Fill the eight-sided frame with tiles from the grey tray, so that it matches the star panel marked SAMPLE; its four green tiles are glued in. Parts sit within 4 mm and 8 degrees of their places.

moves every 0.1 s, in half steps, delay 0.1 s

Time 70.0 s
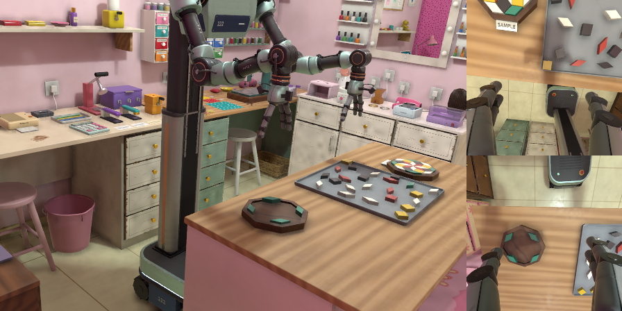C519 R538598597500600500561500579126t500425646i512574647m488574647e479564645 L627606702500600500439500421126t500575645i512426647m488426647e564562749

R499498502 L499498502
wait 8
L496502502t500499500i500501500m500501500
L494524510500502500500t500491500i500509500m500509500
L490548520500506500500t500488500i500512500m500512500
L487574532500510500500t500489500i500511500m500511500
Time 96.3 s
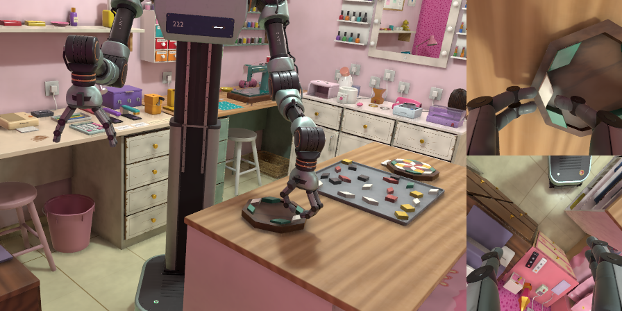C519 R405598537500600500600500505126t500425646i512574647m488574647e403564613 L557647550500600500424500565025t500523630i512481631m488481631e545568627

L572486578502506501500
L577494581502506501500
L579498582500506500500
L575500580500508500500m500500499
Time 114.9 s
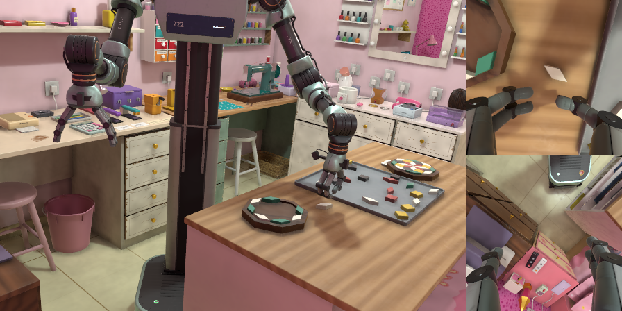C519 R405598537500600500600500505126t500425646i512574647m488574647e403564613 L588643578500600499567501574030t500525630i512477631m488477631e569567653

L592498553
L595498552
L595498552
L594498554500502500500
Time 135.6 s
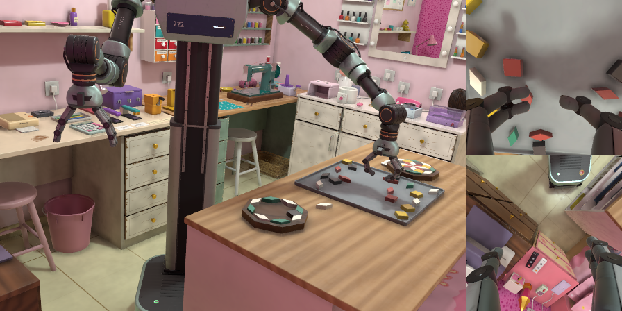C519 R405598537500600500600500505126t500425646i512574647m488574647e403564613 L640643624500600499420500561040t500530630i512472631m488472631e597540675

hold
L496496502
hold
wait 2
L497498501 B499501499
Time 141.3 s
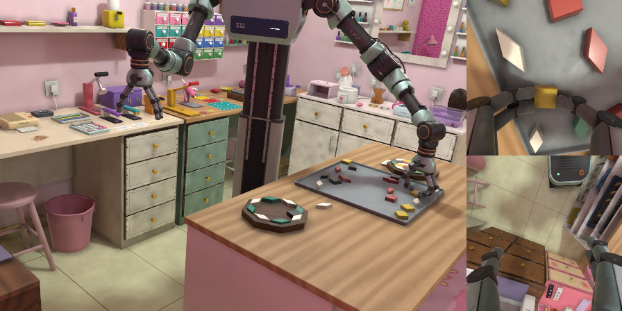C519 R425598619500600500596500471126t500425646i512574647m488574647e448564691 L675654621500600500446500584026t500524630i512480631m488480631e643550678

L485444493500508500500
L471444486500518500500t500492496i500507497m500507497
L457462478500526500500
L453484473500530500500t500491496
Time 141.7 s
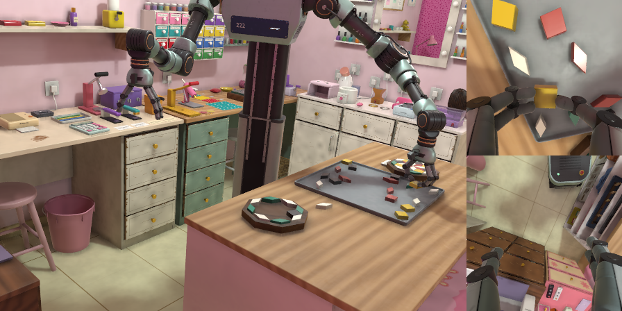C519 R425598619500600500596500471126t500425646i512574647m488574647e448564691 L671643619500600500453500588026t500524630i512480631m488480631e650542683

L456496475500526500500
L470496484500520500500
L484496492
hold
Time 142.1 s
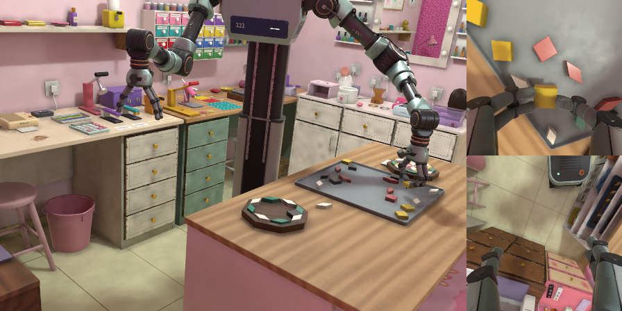C519 R425598619500600500596500471126t500425646i512574647m488574647e448564691 L664643614500600500469500595026t500524630i512480631m488480631e649544682

hold
hold
L498498503
B502499493
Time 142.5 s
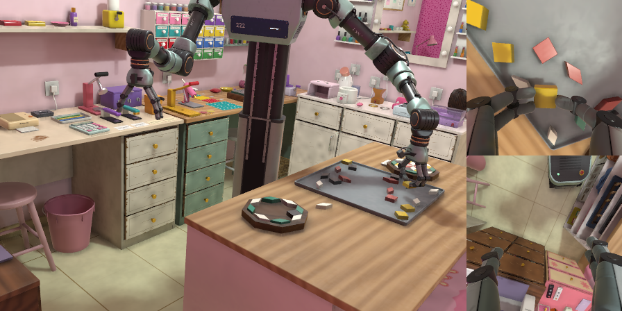C519 R425598619500600500596500471126t500425646i512574647m488574647e448564691 L664643614500600500469500595026t500524630i512480631m488480631e648544681

B505497481
B509494467
B512491455
B515489444
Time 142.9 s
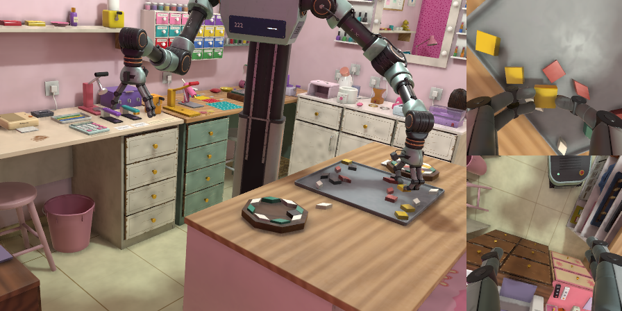C519 R416598625500600500594500465126t500425646i512574647m488574647e445564694 L654643603500600500476500597026t500524630i512480631m488480631e644544674

B518487434
B519487430
B519486426
B519485424
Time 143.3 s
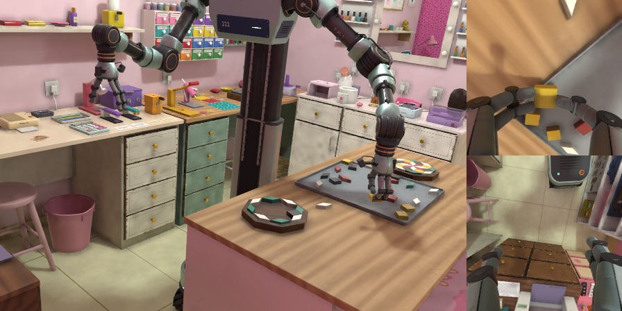C519 R389598644500600500585500447126t500425646i512574647m488574647e432564705 L618643576500600500495500600026t500524630i512480631m488480631e624544649

B520485423
B519486429
B517488436
B514489444
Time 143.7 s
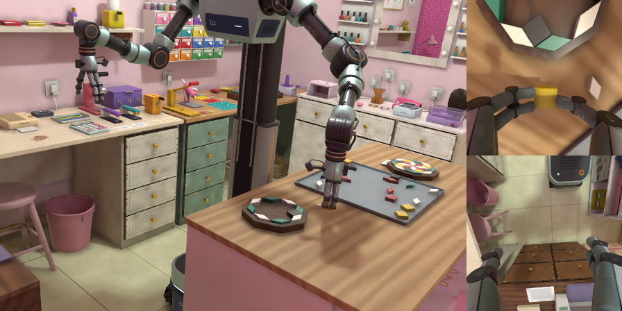C519 R365598671500600500571500430126t500425646i512574647m488574647e421564723 L574643556500600500517500599026t500524630i512480631m488480631e596544625

B512492454
B508494469
B505497481
hold
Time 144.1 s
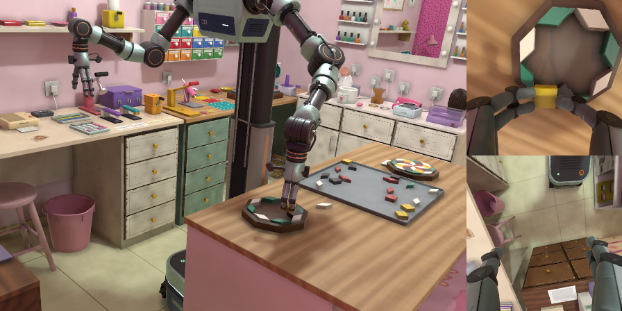C519 R355598689500600500562500422126t500425646i512574647m488574647e415564734 L548643549500600500528500596026t500524630i512480631m488480631e576544614

Lt500490495
hold
hold
hold
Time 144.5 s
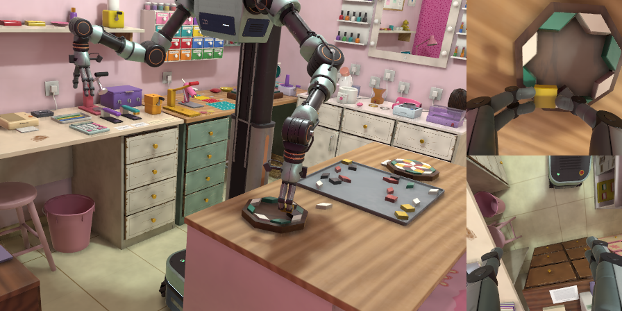C519 R355598689500600500562500422126t500425646i512574647m488574647e415564735 L548643549500600500529500596026t500524630i512480631m488480631e574544613

hold
hold
hold
hold
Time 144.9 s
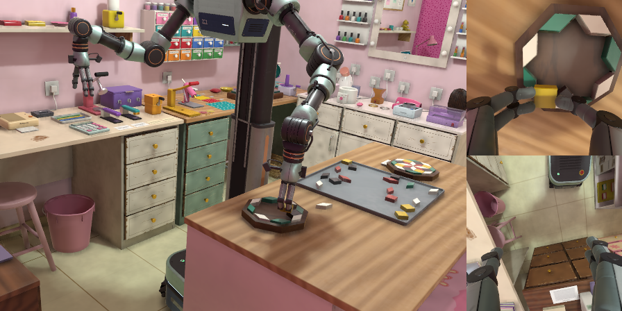C519 R355598689500600500562500422126t500425646i512574647m488574647e415564735 L547643549500600500529500596026t500524630i512480631m488480631e574544613

L501512503500502500500
L499524502
L498520503
hold
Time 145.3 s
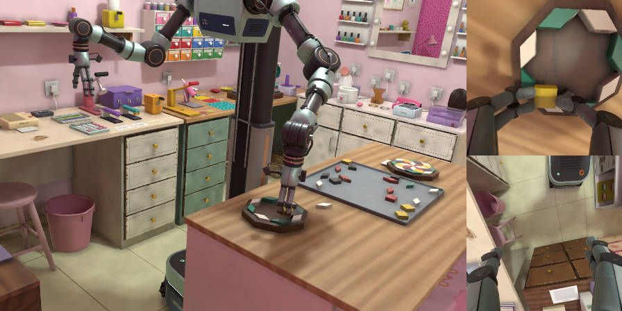C519 R355598689500600500562500422126t500425646i512574647m488574647e415564735 L547646549500600500530500595026t500524630i512480631m488480631e571547613

L500498504
hold
hold
L501500503
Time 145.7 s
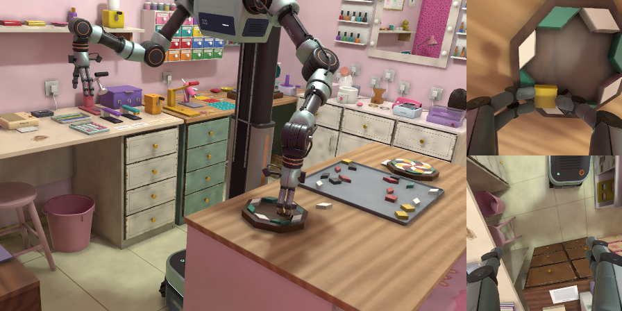C519 R355598689500600500562500422126t500425646i512574647m488574647e415564735 L547647549500600500530500595026t500524630i512480631m488480631e571548614

L501504503
L501512503
L501516503
L503510502
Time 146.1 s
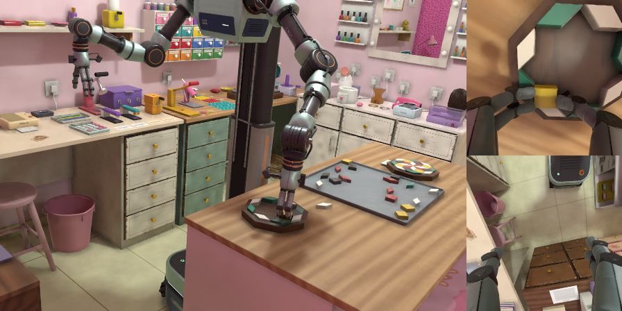C519 R355598689500600500562500422126t500425646i512574647m488574647e415564735 L548649549500600500530500595026t500524630i512480631m488480631e569549614

L503502499
L503498499
hold
hold
L501498503t500492496i500505498m500505498
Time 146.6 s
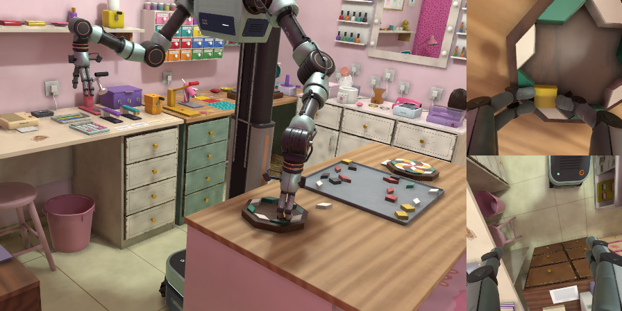C519 R355598689500600500562500422126t500425646i512574647m488574647e415564735 L548650548500600500530500595026t500524630i512480631m488480631e568550614

L501500503t500497499i500502500m500502500
Lt500501500i500499500m500499500
L501492503t500503500i500498500m500498500
L504472505500494500500t500504500i500496500m500496500
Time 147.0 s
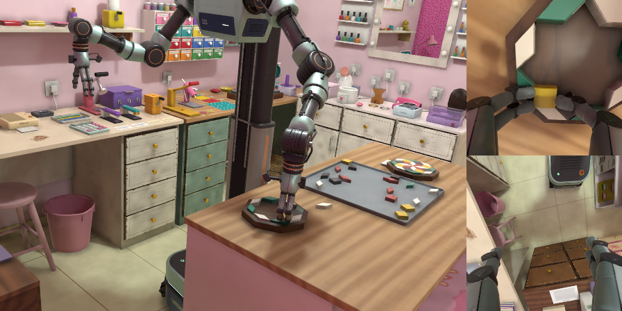C519 R355598689500600500562500422126t500425646i512574647m488574647e415564735 L548651548500600500530500595027t500524630i512480631m488480631e567551614

L506454509500488500500t500506500i500492500m500492500
L512458515500478500500
L516474519500468500500t500502499i500496499m500496499
L520488522499462502500
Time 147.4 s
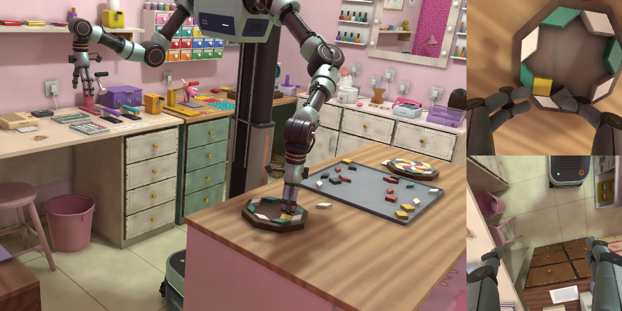C519 R355598689500600500562500422126t500425646i512574647m488574647e415564735 L550643550501600500518500598040t500530630i512473631m488473631e574544613

L520494522499460502500
L520496522502460501500
L520498522502462501500
L516496519500468500500
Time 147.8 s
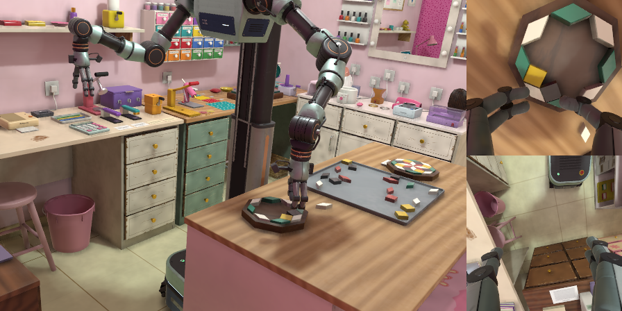C519 R355598689500600500562500422126t500425646i512574647m488574647e415564735 L554643554500600500489500599040t500530629i512472630m488472630e580539614

L514496516500474500500
L508496510500486500500
hold
hold
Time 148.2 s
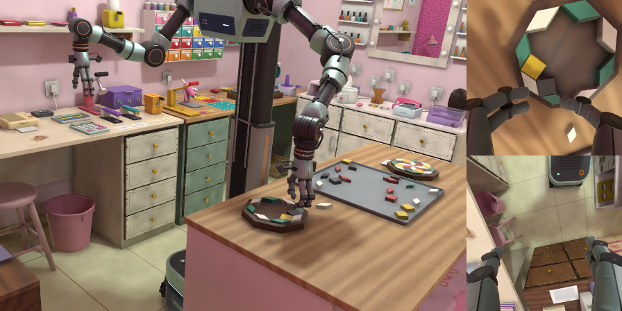C519 R355598689500600500562500422126t500425646i512574647m488574647e415564735 L556643556500600500474500596040t500530629i512472630m488472630e583536614

L501498503500500500500
hold
B499500506
B496500516
B493500528
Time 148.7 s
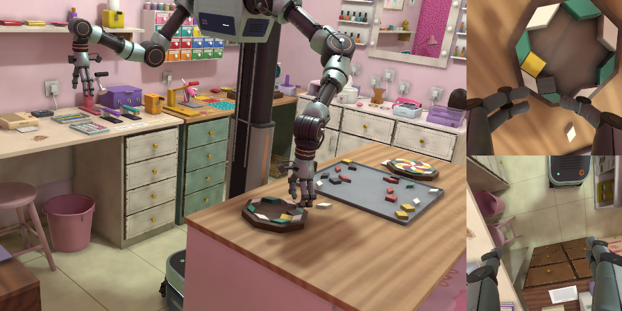C519 R355598688500600500563500422126t500425646i512574647m488574647e415564735 L558643557500600500472500596040t500530629i512472630m488472630e583536615

B490500539
B488500550
B486499558
B484499566
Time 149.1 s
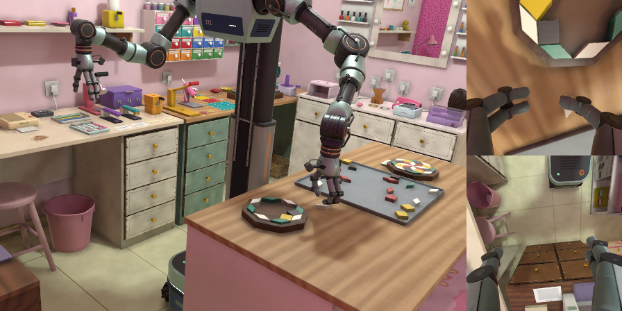C519 R364598672500600500572500431126t500425646i512574647m488574647e417564727 L581643568500600500461500592040t500530629i512472630m488472630e597535626

B483499571
B482499578
B482499578
B481499579
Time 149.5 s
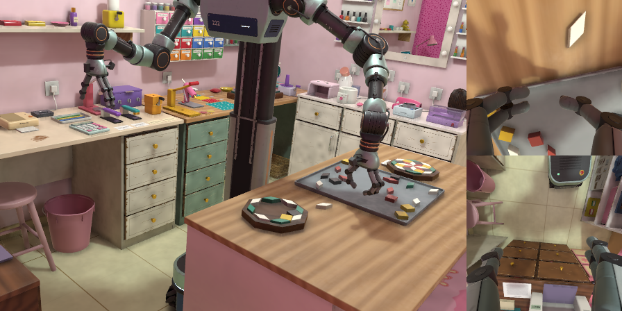C519 R383598647500600500585500448126t500425646i512574647m488574647e422564713 L618643592500600500442500581040t500530629i512472630m488472630e620535652

B481499580
B482498576
B484499571
B485499564
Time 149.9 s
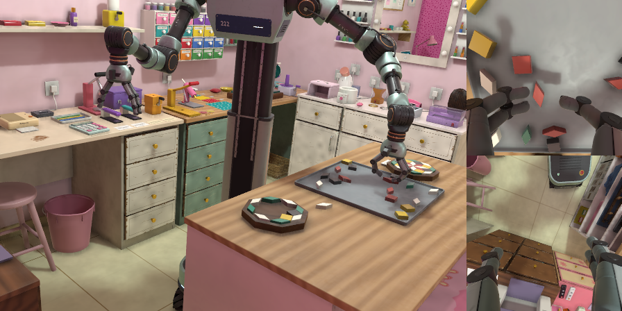C519 R409598627500600500595500469126t500425646i512574647m488574647e432564699 L650643627500600500425500566040t500530629i512472630m488472630e638535686

B486499558
B489499548
B491500539
B494500526
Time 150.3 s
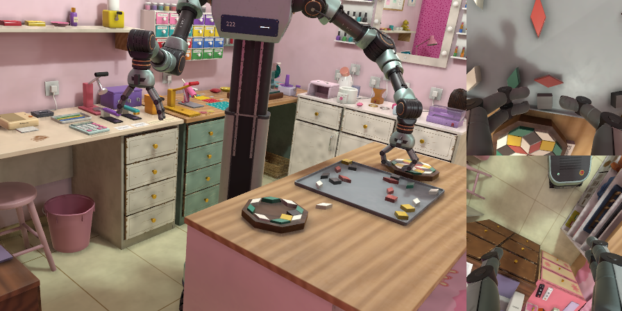C519 R429598615500600500599500485126t500425646i512574647m488574647e441564690 L666643655500600500415500553040t500530629i512472630m488472630e646536713

B497500514
hold
hold
hold
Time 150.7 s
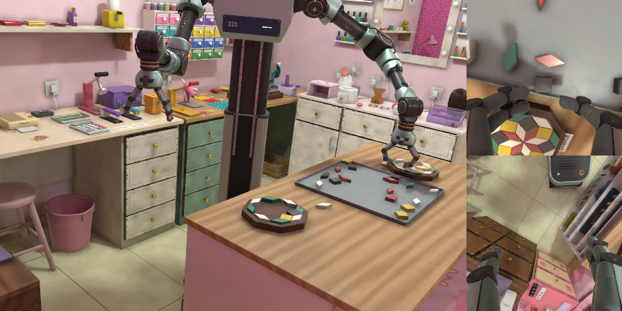C519 R433598613500600500599500488126t500425646i512574647m488574647e444564688 L670643661500600500413500549040t500530629i512472630m488472630e648536721

hold
hold
L501526503
L502552501
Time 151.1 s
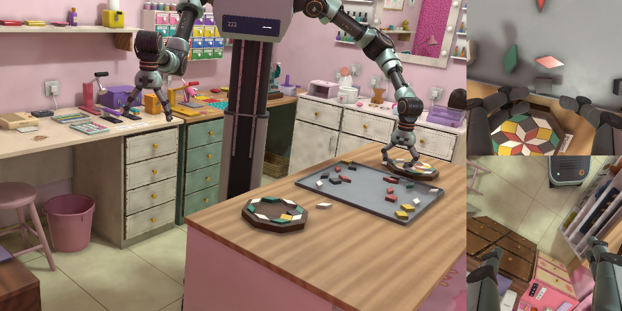C519 R433598613500600500599500488126t500425646i512574647m488574647e444564688 L670643661500600500413500550040t500530629i512472630m488472630e648536721

L497558501
L497544501
L497522501
hold
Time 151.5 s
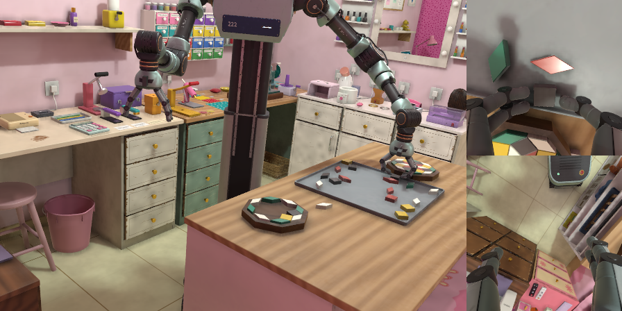C519 R433598613500600500599500488126t500425646i512574647m488574647e444564688 L670654661499600500413500549040t500530629i512472630m488472630e640548718

hold
hold
L499498502
hold
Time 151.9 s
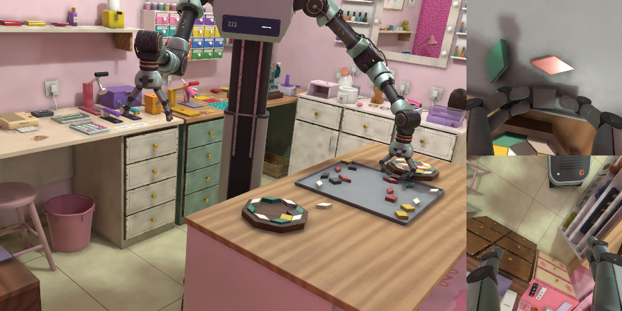C519 R433598613500600500599500488126t500425646i512574647m488574647e444564688 L670655661500600500413500550040t500530629i512472630m488472630e639549718

Lt500494500i500505500m500505500
hold
Li500505500m500505500
Li500505500m500505500
